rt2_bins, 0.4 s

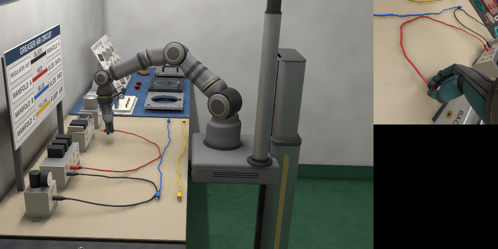R 516 -137 869, 5 -42 -91, -14 90 -42, 7, tips 13 30 103, 20 49 105, 6 50 105. Base. Camera 195 1597 1558, 0 -94 -35, -100 -1 3

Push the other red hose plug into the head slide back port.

0 140 126 129 128 122 118 255 128 128 128 128 128 128 128 128 128 128 128 128
